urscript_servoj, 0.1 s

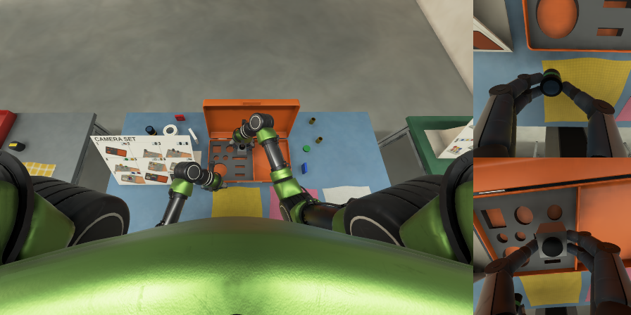R joints -18 3 95 37 -85 109, 464 -27 117, 0 -1 -100, 0 -100 1, 38, tips 0 -28 145, 12 28 146, -12 28 147. L joints -15 -29 122 39 -85 101, 263 100 113, 0 0 -100, -7 -100 0, 26, tips 0 22 145, 12 -21 146, -12 -20 146. Torso joints 809. Base. Head 0 69. Camera 88 0 939, 36 0 -93, 0 -100 0
servoj([-0.3156, 0.0570, 1.6588, 0.6519, -1.4872, 1.9109]) # right
rq_move(177) # right
set_thumb([0.000, -0.028, 0.145]) # right
set_index([0.012, 0.028, 0.146]) # right
set_middle([-0.012, 0.028, 0.147]) # right
servoj([-0.2630, -0.5087, 2.1345, 0.6856, -1.4919, 1.7562]) # left
rq_move(203) # left
set_thumb([0.000, 0.022, 0.145]) # left
set_index([0.012, -0.021, 0.146]) # left
set_middle([-0.012, -0.020, 0.146]) # left
set_torso([0.809])
set_base([0.000, 0.000, 0.0000])
set_head([0.0004, 1.1986])

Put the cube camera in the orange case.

servoj([-0.4570, 0.1591, 1.5335, 0.6265, -1.3799, 1.9990]) # right
rq_move(207) # right
set_thumb([0.000, -0.013, 0.140]) # right
set_index([0.012, 0.014, 0.143]) # right
set_middle([-0.012, 0.014, 0.143]) # right
servoj([-0.2621, -0.5090, 2.1350, 0.6864, -1.4925, 1.7557]) # left
rq_move(233) # left
set_thumb([0.000, 0.010, 0.141]) # left
set_index([0.012, -0.011, 0.143]) # left
set_middle([-0.012, -0.011, 0.143]) # left
set_base([0.000, 0.000, 0.0001])
set_head([0.0001, 1.1968])
